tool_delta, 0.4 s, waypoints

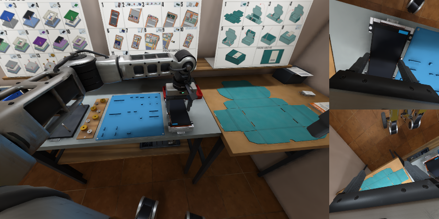R 317 160 98, 0 100 0, -97 0 26, 110. L 61 360 365, -1 100 0, -100 -1 -8, 80. Base. Head 15 45. Camera 407, 0 71 71, 100 0 0

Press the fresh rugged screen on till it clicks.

R499500500 L500500496501500500502 B500500500
